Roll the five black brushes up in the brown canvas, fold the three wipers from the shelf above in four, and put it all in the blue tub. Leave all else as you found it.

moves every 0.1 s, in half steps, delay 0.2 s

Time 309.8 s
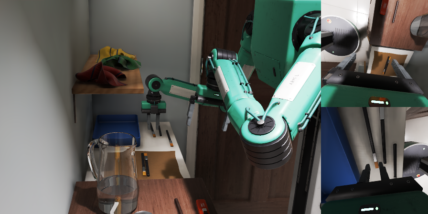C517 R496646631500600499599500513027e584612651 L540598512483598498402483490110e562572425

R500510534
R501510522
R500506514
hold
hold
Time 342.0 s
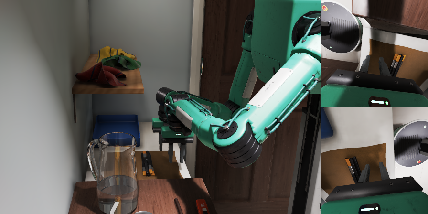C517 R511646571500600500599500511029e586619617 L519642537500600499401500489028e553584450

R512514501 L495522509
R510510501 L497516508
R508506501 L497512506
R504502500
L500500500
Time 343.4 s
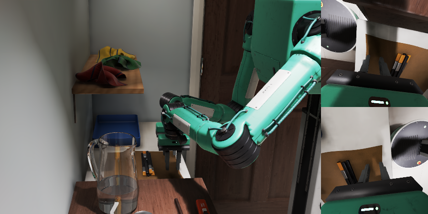C517 R514651572500600500599500511029e590620619 L516650540500600500401500489028e553587454

R502504500 L504504500
R502502500 L502502500
hold
hold
hold
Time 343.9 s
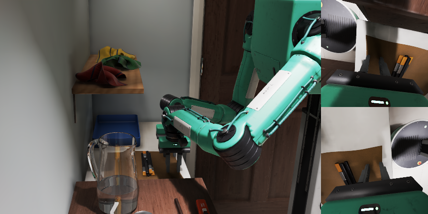C517 R514652572500600500599500511029e591620620 L517652540500600500401500489028e554588454

L502500500
R502502500 L502502500
L502504500
R502504500
R502504500500500500497 L502502500
R502506500 L502504500
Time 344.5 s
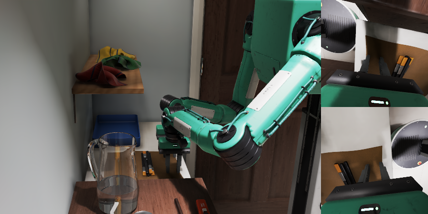C517 R514653572500600500599500511029e591620620 L517653540500600500401500489028e554588454

R500504500500500500497 L502504500500500500497
hold
R502504500500500500497 L502504500500500500496
hold
hold
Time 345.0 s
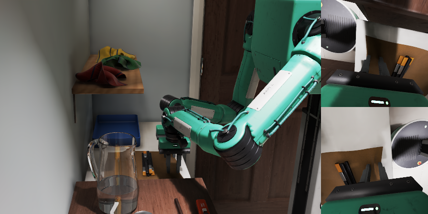C517 R514653572500600500599500511020e591620620 L517653540500600501401500490021e554588455

R502502500 L500502500
R502502500500500500497 L500502500500500502497
hold
R502504500 L502504498500500500497
hold
R502504500500500500496 L502502500498500500497
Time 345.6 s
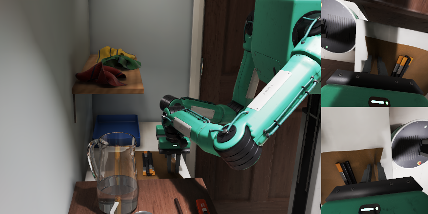C517 R514653572500600500599500511018e591620620 L517653540500600500401500490015e554588455

hold
L500504500
R500502500
R500502500500500500497 L500504498500498502497
hold
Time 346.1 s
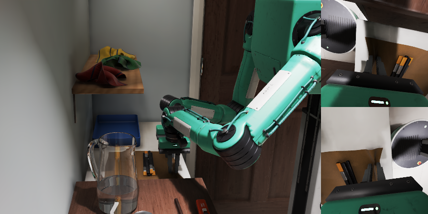C517 R514653571500600500599500511014e591620620 L517653540500600500401500490012e553588455

R502504500 L502502498500500500500
hold
L500504500
hold
R502502500 L502504498500500500505
hold
R502504500 L502502500500500502497
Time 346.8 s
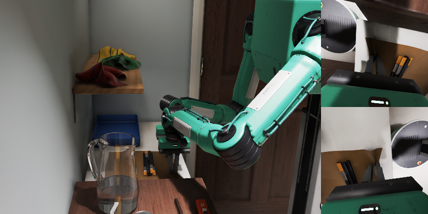C517 R514653571500600500599500511011e591620620 L517653540500600500401500490009e554588455

hold
L502504498500500500500
hold
hold
hold
